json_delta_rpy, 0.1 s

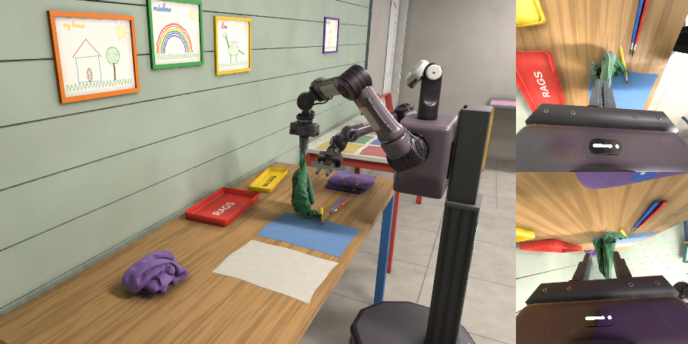R 493 -101 889, 0 88 -48, -100 0 0, 40. L 493 123 1039, 0 0 -100, -100 -1 0, 2. Base. Camera -196 1641 1486, 49 -82 -31, -86 -51 0

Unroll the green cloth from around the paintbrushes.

{"right": {"position": {"x": -0.1, "y": 4.6, "z": 0.1}, "grip": 0.23}, "left": {"position": {"x": 0.0, "y": -0.2, "z": 1.5}, "rotation": {"roll": 0.0, "pitch": 0.0, "yaw": -1.8}, "grip": 0.00}}
